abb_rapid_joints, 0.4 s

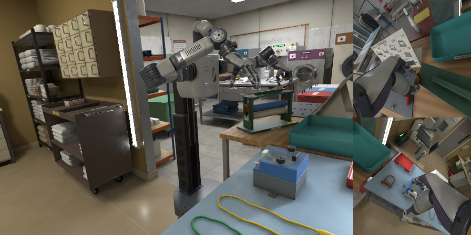R joints 89 72 -64 114 -104 85 -140, 517 -340 325, 0 0 -100, 100 0 0, 96, tips 15 -12 123, 21 106 124, 4 106 125, -13 107 122, -28 104 102. L joints 91 61 -79 126 61 -99 85, 499 268 250, 0 0 -100, -90 -44 0, 23, tips 15 -20 125, 15 -74 126, 6 -43 74, -10 -40 66, -22 -39 60. Torso joints 731. Base. Camera 912 -1178 444, -66 70 -26, 74 67 -8
T_ROB_R: MoveAbsJ [89.3,72.4,-63.6,114.3,-103.8,85.5,-140.1], vmax, fine, tool0;
T_ROB_R: g_MoveTo 96.0;
T_ROB_R: Set_thumb [15.0,-12.0,123.1];
T_ROB_R: Set_index [21.1,105.6,124.2];
T_ROB_R: Set_middle [4.0,106.3,125.3];
T_ROB_R: Set_ring [-12.5,106.7,121.6];
T_ROB_R: Set_little [-28.1,104.4,102.2];
T_ROB_L: MoveAbsJ [91.2,61.2,-78.6,125.9,60.6,-98.8,85.3], vmax, fine, tool0;
T_ROB_L: g_MoveTo 23.4;
T_ROB_L: Set_thumb [14.9,-20.0,124.8];
T_ROB_L: Set_index [15.2,-73.5,125.7];
T_ROB_L: Set_middle [6.4,-43.3,74.5];
T_ROB_L: Set_ring [-10.2,-40.2,65.8];
T_ROB_L: Set_little [-21.6,-39.1,59.8];
Set_torso [730.9];
Set_base [0.0,0.0,0.0];

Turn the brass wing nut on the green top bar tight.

T_ROB_R: MoveAbsJ [89.4,72.4,-63.6,114.4,-103.9,85.6,-140.0], vmax, fine, tool0;
T_ROB_R: Set_thumb [14.9,-12.0,123.1];
T_ROB_L: MoveAbsJ [90.3,58.3,-79.5,125.4,58.8,-104.8,94.7], vmax, fine, tool0;
T_ROB_L: g_MoveTo 12.2;
T_ROB_L: Set_thumb [14.9,-29.1,123.2];
T_ROB_L: Set_index [15.3,-63.5,124.0];
T_ROB_L: Set_middle [6.4,-43.6,73.8];
T_ROB_L: Set_ring [-10.3,-40.2,65.5];
T_ROB_L: Set_little [-21.1,-39.1,58.4];
Set_base [0.0,0.1,0.0];
